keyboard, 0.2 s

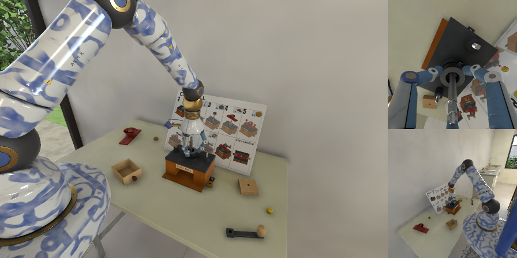R 2 412 592, 0 100 -1, 43 1 90, 44, tips 0 -30 146, 26 15 146, -26 15 146. Base. Camera 530, 2 47 88, 100 -3 0

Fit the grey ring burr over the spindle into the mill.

> f4 x15
